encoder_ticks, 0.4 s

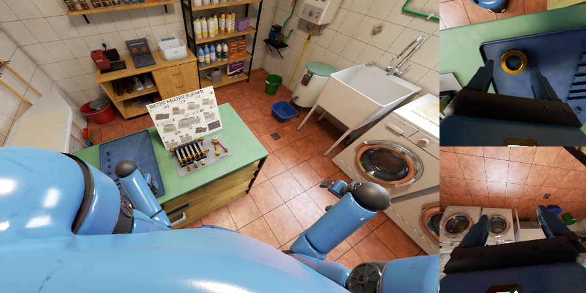R joints 32 -2 139 0 -111 0, 389 -410 1077, 37 -23 -90, 53 85 1, 94. L joints 50 -8 120 0 -111 -30, 266 441 929, 0 0 -100, -34 94 0, 72. Torso joints 773. Base. Camera 100 16 1687, 55 13 -82, 23 -97 0
2414,2025,3626,2051,783,2051,94,2620,1952,3409,2046,782,1702,72,773,0,0,2048

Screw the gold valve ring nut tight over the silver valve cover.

2414,2026,3625,2051,783,2052,94,2624,1940,3345,2045,858,1699,72,773,0,0,2048
